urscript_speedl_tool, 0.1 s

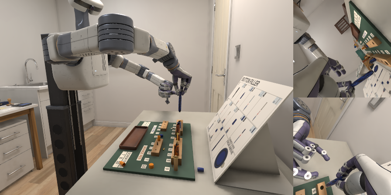R 165 137 838, 1 100 3, 85 -2 53, 3, tips 16 36 125, 24 55 125, 6 55 125, -10 43 56, -22 42 51. L 136 155 902, 47 0 -88, 88 0 47, 45, tips 15 -15 124, 24 -74 125, 6 -77 125, -10 -40 66, -21 -39 60. Base. Camera 1121, -1 18 98, 100 3 0

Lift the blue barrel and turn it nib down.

speedl(in_tool([0.000, -0.004, -0.088, -0.06, 0.02, 0.00]), a=5) # right
rq_move(255) # right
set_thumb([0.000, 0.000, 0.000]) # right
set_index([0.000, 0.000, 0.000]) # right
set_middle([0.000, 0.000, 0.000]) # right
set_ring([0.000, 0.000, 0.000]) # right
set_little([0.000, 0.000, 0.000]) # right
speedl(in_tool([0.016, 0.005, 0.057, 0.22, 0.00, 0.01]), a=5) # left
rq_move(169) # left
set_thumb([0.000, 0.000, 0.000]) # left
set_index([0.000, 0.000, 0.000]) # left
set_middle([0.000, 0.000, 0.000]) # left
set_ring([0.000, 0.000, 0.000]) # left
set_little([0.000, 0.000, 0.000]) # left
set_base([0.000, 0.000, 0.00])
